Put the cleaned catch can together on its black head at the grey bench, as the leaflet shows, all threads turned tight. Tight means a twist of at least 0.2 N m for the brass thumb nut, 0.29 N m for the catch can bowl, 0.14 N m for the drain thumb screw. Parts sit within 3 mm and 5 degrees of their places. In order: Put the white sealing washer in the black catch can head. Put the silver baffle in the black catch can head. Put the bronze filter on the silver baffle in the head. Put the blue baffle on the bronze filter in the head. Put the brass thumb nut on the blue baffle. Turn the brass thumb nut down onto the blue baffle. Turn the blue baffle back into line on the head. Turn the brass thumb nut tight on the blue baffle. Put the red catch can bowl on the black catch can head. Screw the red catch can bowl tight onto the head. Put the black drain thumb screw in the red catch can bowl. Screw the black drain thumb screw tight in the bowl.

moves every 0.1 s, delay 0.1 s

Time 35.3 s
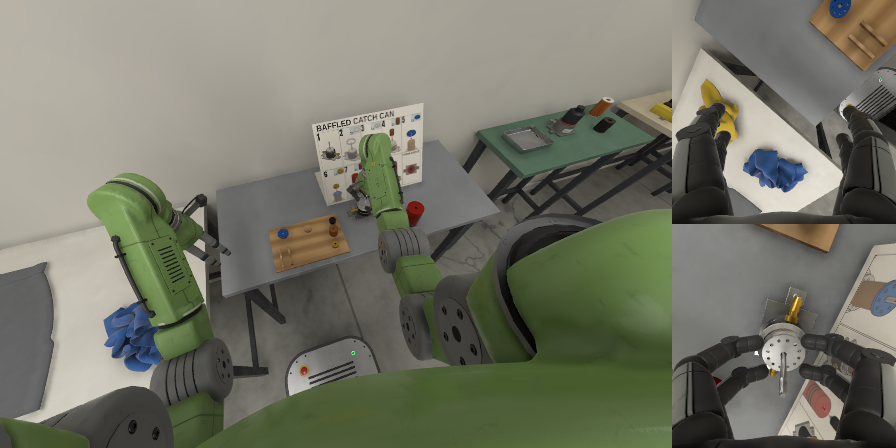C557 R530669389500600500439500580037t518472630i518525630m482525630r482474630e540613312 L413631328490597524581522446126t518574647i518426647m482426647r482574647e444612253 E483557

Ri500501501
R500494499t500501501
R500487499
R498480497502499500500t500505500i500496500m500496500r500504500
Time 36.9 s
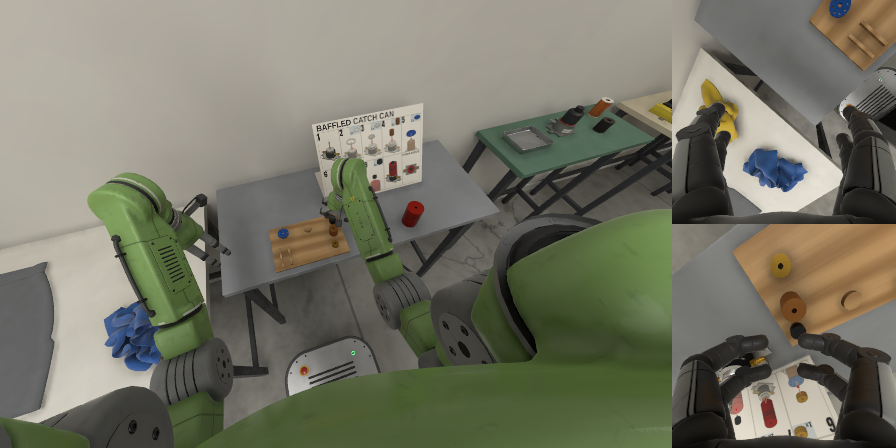C557 R505661368494598518401492511029t518477630i518522631m482522631r482478630e537621287 L413631328490597524581522446126t518574647i518426647m482426647r482574647e444612253 E483557

R488511486488491495500
R492511489492493496500
R495511492495495498500
R497509496
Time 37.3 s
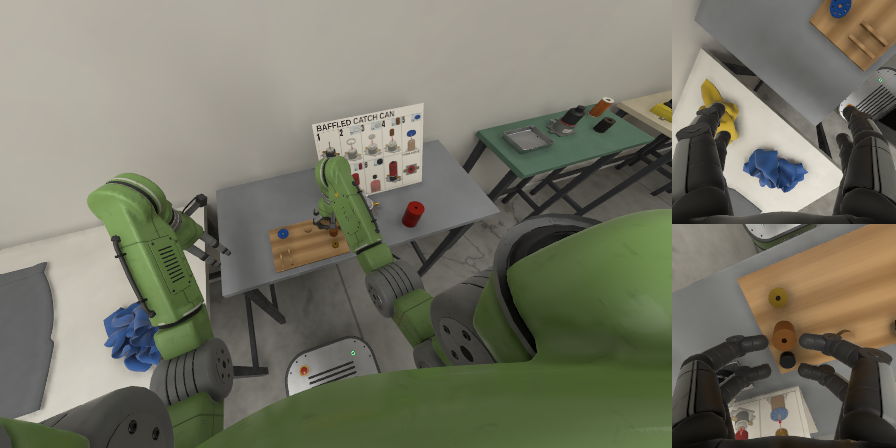C557 R500666362500600502400500498029t518478630i518523631m482523631r482478631e533617292 L413631328490597524581522446126t518574647i518426647m482426647r482574647e445612253 E483557

R499506498499499500500
hold
hold
R501499500
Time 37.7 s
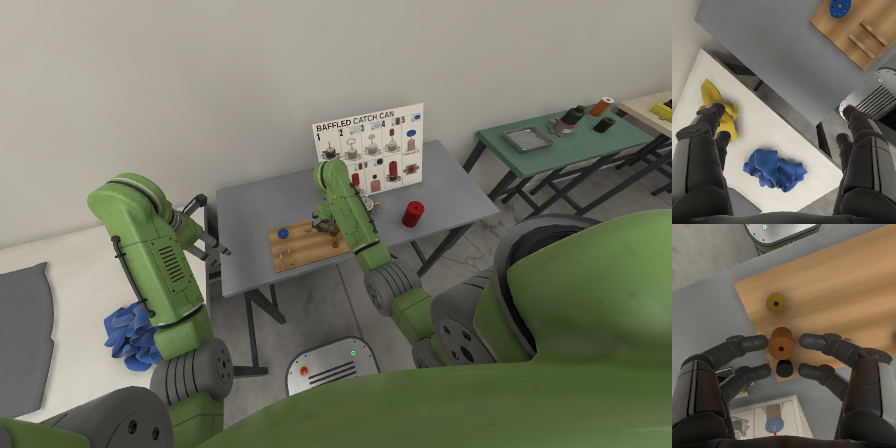C557 R499668361500600500400500496029t518478630i518523631m482523631r482478631e533617293 L413631328490597524581522446126t518574647i518426647m482426647r482574647e445612253 E483557

hold
hold
R502507499
R503515499t500503500i500497500m500497500r500503500
R503517500t500505500i500495500m500495500r500505500
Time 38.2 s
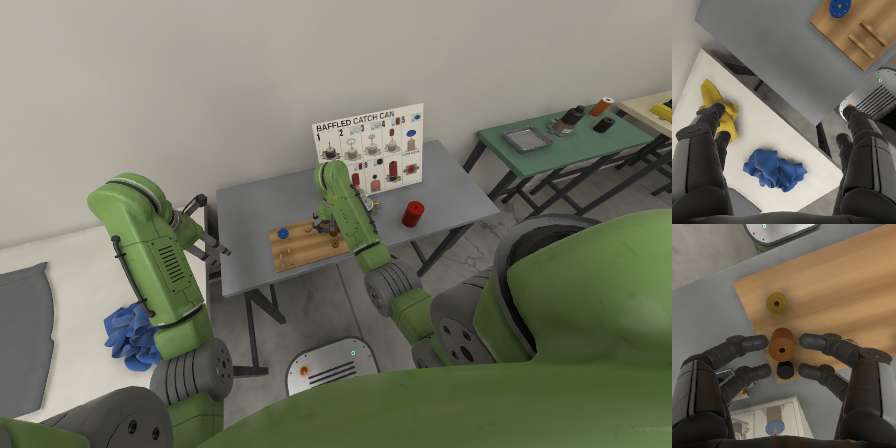C557 R500670362500600500400500497029t518478630i518523631m482523631r482478631e533618293 L413631328490597524581522446126t518574647i518426647m482426647r482574647e445612253 E483557

R501515500i500495500
R501510499t500501500i500498499m500498499r500502499
Rt500502499i500495498m500495498r500505498
R500500499t500498500i500499500m500500501r500501500
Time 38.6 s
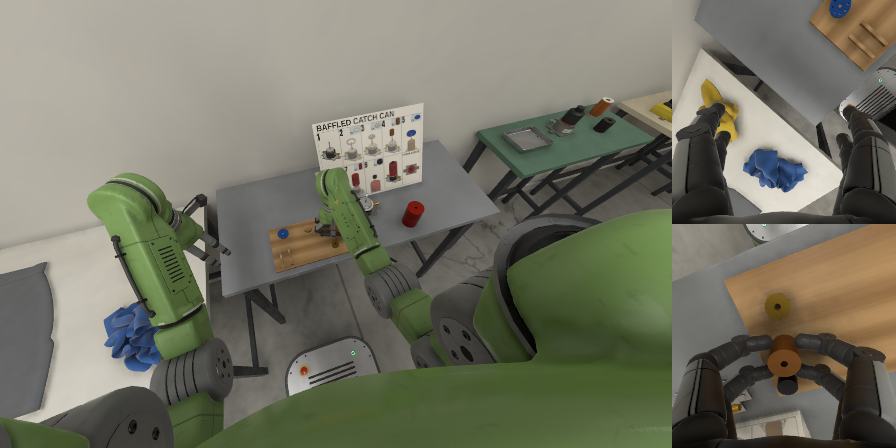C557 R500676362500600500400500497021t518482630i518518630m482518630r482482630e533621292 L413631328490597524581522446126t518574647i518426647m482426647r482574647e445612253 E483557

Rt500500499i500497499m500497499r500503499
Rt500500501i500501501m500501501r500498501
R501500499t500502501i500498501m500498501r500502501
Rt500505501i500496501m500496501r500504501
Rt500505500
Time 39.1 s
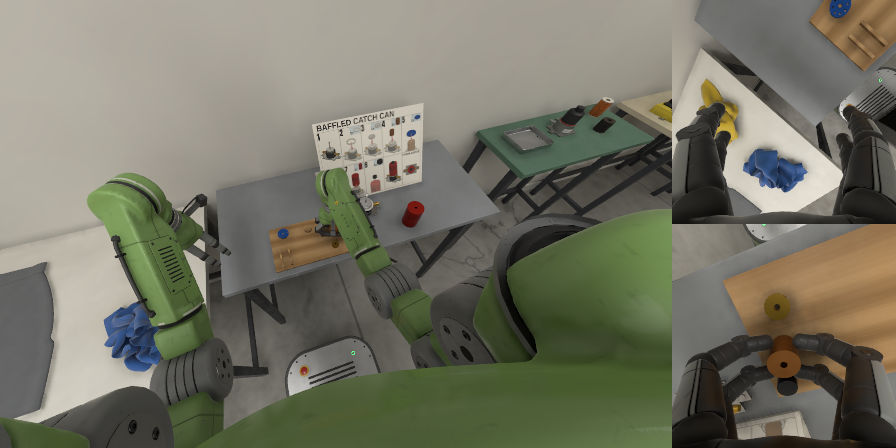C557 R500676362500600500400500497017t518483630i518516630m482516631r482484630e533621292 L413631328490597524581522446126t518574647i518426647m482426647r482574647e445612253 E483557

Rt500505500i500495500m500495500r500505500
Rt500504500i500500499m500495500r500505500
Ri500501500m500495500r500505500
Rt500504500m500494500r500506500
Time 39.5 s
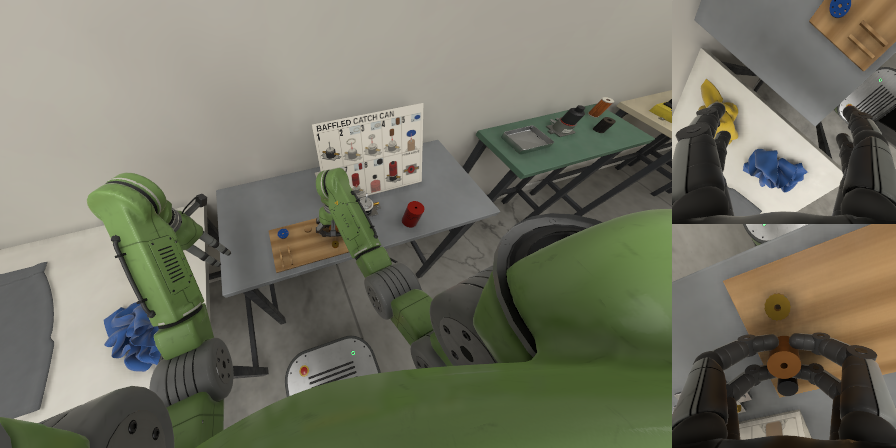C557 R500676362500600500400500497009t518488631i518514631m482511631r482489631e533621292 L413631328490597524581522446126t518574647i518426647m482426647r482574647e445612253 E483557

Rt500504500m500494499r500506499
Rt500504500m500493499r500506499
Rt500505499
Rt500505499
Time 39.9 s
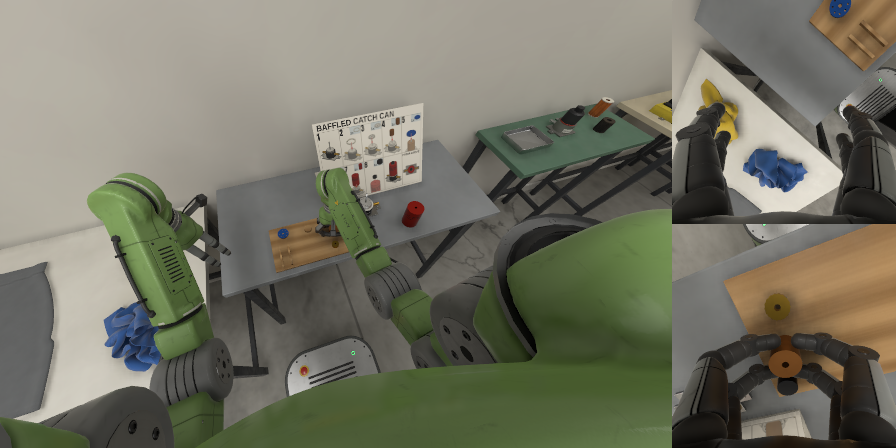C557 R500676362500600500400500497009t518490632i518515631m482510633r482492632e533621292 L413631328490597524581522446126t518574647i518426647m482426647r482574647e445612253 E483557

Rt500505499i500499499
Rt500502498i500496498m500494496r500505497
Rt500504496i500493496m500490494r500508495
Rt500505496i500490496m500488493r500510494
